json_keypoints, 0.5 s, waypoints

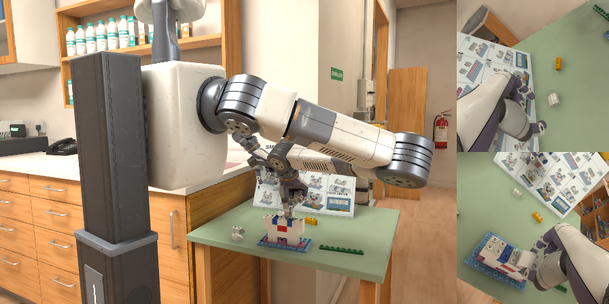R 408 -118 114, 0 0 -100, 96 27 0, 14, tips 15 26 124, 15 66 125, 7 45 62, -10 43 56, -22 42 50. L 620 110 142, 0 0 -100, -51 86 0, 28, tips 16 -17 124, 15 -76 125, 6 -43 74, -10 -40 66, -21 -40 59. Base. Camera -473 -663 447, 74 66 -14, 67 -74 -3
{"right": {"points": [408.1, -117.7, 233.6, 391.7, -122.5, 113.5, 424.7, -113.4, 113.6], "thumb": [15.2, 26.4, 123.6], "index": [14.9, 65.8, 125.3], "middle": [6.9, 45.3, 62.4], "ring": [-9.9, 43.0, 55.7], "little": [-21.8, 41.7, 50.5]}, "left": {"points": [620.7, 110.6, 261.7, 608.1, 130.8, 141.6, 632.7, 89.7, 141.7], "thumb": [15.6, -17.0, 124.0], "index": [15.2, -76.5, 125.4], "middle": [5.7, -43.1, 74.0], "ring": [-9.9, -39.8, 66.1], "little": [-21.1, -39.5, 59.2]}, "base": [0.0, 0.0, 0.000]}

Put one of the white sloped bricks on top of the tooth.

{"right": {"points": [408.2, -118.2, 225.1, 398.7, -120.5, 105.1, 418.2, -115.1, 105.1], "thumb": [19.8, 67.1, 104.7], "index": [24.1, 22.9, 101.2], "middle": [6.9, 45.3, 62.3], "ring": [-10.2, 42.4, 55.8], "little": [-21.4, 41.7, 50.4]}, "left": {"thumb": [15.6, -17.2, 124.0], "index": [15.1, -77.1, 125.3], "middle": [5.7, -43.1, 74.2], "ring": [-9.9, -39.9, 65.6], "little": [-21.6, -39.4, 58.6]}, "base": [-0.1, 0.0, 0.000]}
